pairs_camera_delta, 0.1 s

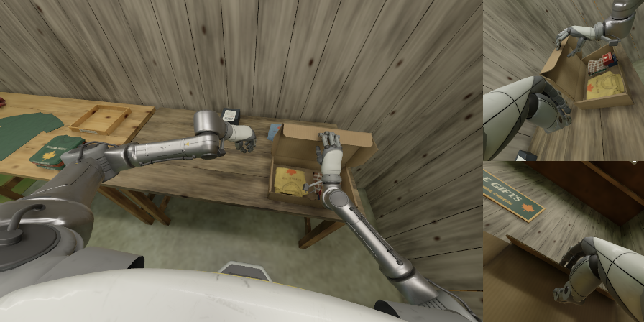R 323 -78 662, 5 -65 76, 4 -76 -65, 46, tips 13 19 134, 25 80 135, 6 81 135, -12 81 131. L 22 -48 676, 11 45 89, -92 39 -8, 3, tips 17 -41 134, 24 -60 135, 7 -60 135, -11 -60 131. Base. Head 9 52. Camera 735, 0 -62 -79

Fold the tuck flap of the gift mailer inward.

R: position x=+1 y=-5 z=-5 rotation rx=-0.5 ry=-0.4 rz=+0.3 grip=-3 thumb thumb_x=+0 thumb_y=+0 thumb_z=+0 index index_x=-1 index_y=-2 index_z=+0 middle middle_x=+0 middle_y=-4 middle_z=-1 ring ring_x=+0 ring_y=+0 ring_z=+0 | L: position x=+0 y=+0 z=+0 grip=-1 thumb thumb_x=+0 thumb_y=+0 thumb_z=+0 index index_x=+0 index_y=+0 index_z=+0 middle middle_x=+0 middle_y=+0 middle_z=+0 ring ring_x=+0 ring_y=+0 ring_z=+0 | base forward=+0 left=+0 turn_left=+0.0
